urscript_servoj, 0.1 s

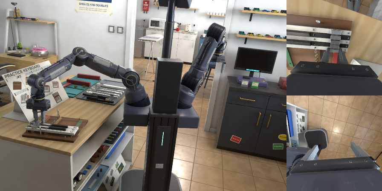R joints 32 -9 2 104 -18 75 -27, 285 -425 1109, 0 0 -100, 0 -100 0, 110. L joints 98 48 -53 61 53 74 26, -223 684 904, 0 0 -100, 15 99 0, 27. Torso joints 537. Base. Camera -1444 238 1544, 93 -8 -35, -6 -100 8
servoj([0.5568, -0.1530, 0.0345, 1.8136, -0.3063, 1.3143, -0.4686]) # right
rq_move(0) # right
servoj([1.7102, 0.8415, -0.9234, 1.0653, 0.9217, 1.2890, 0.4591]) # left
rq_move(192) # left
set_torso([0.537])
set_base([0.000, 0.000, 0.0000])

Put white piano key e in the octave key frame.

servoj([1.7114, 0.8410, -0.9218, 1.0647, 0.9198, 1.2895, 0.4509]) # left
rq_move(157) # left
